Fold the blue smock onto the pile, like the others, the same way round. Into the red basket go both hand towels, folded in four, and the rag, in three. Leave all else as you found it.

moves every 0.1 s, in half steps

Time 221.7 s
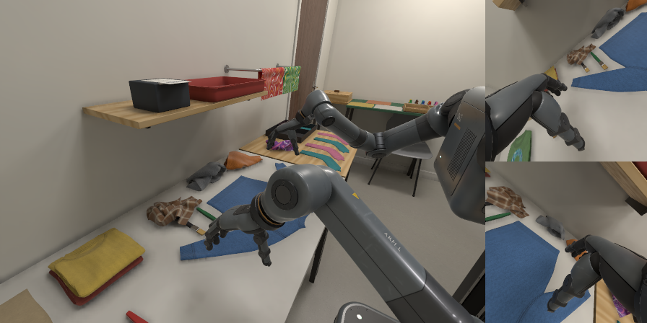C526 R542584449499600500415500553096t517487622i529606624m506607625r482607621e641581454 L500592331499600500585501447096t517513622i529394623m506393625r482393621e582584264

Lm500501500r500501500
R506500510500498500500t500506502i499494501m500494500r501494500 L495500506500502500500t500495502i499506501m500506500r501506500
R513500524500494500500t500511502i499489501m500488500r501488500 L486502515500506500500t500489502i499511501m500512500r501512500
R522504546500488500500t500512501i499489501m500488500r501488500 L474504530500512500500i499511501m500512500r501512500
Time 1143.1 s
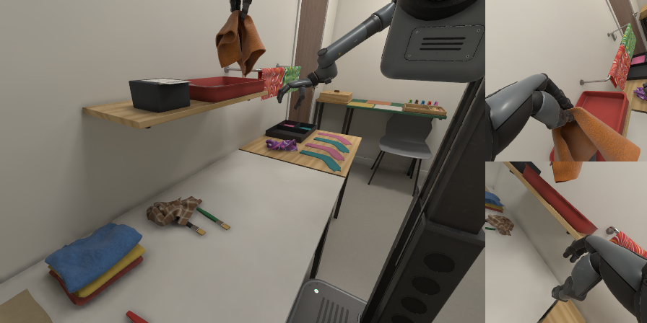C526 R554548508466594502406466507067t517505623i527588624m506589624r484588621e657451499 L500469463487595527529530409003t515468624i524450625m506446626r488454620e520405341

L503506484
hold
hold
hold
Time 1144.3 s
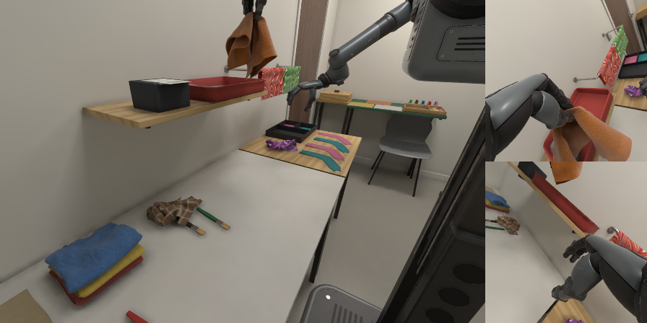C526 R568549500466594502406466507067t517505623i527588624m506589624r484588621e672451489 L514470453489596526530528409003t515468624i524450625m506446626r488454620e534406330

B449500500
B459500501
B474500501
B489500501
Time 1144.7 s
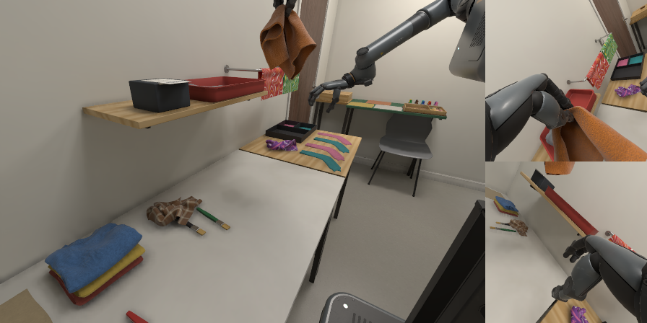C526 R586547488465594503407465507067t517505623i527588624m506589624r484588621e688451480 L533468441487595527529530409003t515468624i524450625m506446626r488454620e550406321

hold
hold
hold
hold
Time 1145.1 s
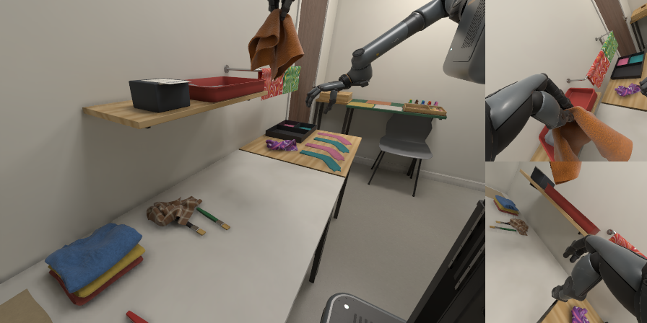C526 R584549490466594502406466507067t517505623i527588624m506589624r484588621e688451480 L529470443489596526530529409003t515468624i524450625m506446626r488454620e550406320

hold
hold
hold
hold
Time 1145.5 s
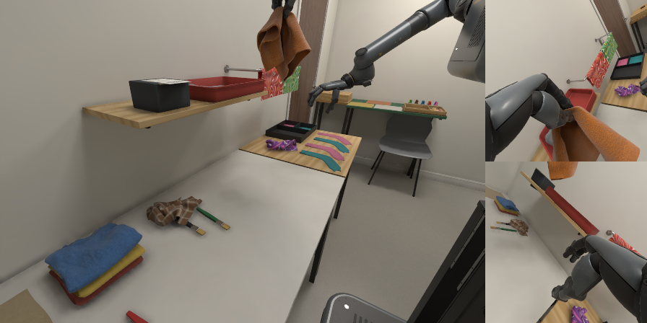C526 R585548489466594503406465507067t517505623i527588624m506589624r484588621e688451480 L531469442488596527530529409003t515468624i524450625m506446626r488454620e550406320

hold
hold
hold
L504498497
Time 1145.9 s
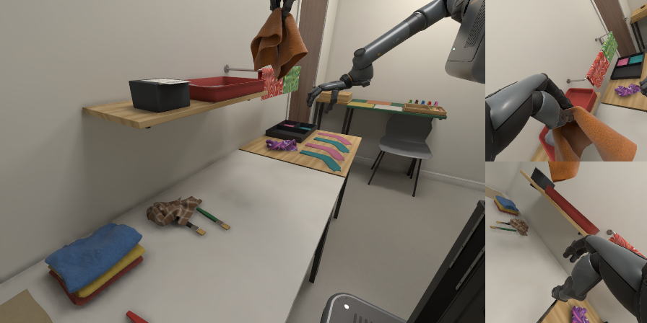C526 R585548489466594502406466507067t517505623i527588624m506589624r484588621e688451480 L530469442488596527530529409003t515468624i524450625m506446626r488454620e550406320

hold
hold
hold
hold
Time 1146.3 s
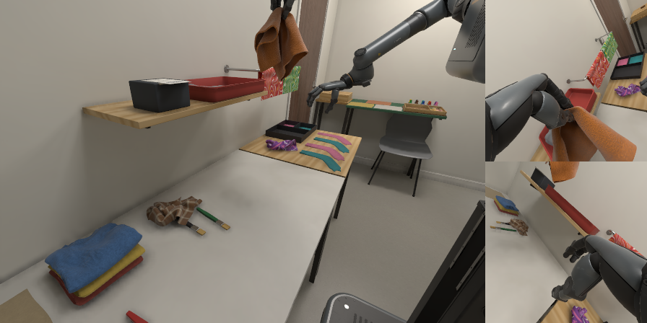C526 R585548489466594502406466507067t517505623i527588624m506589624r484588621e688451480 L530469442488596527530529409003t515468624i524450625m506446626r488454620e550406320

hold
hold
hold
hold
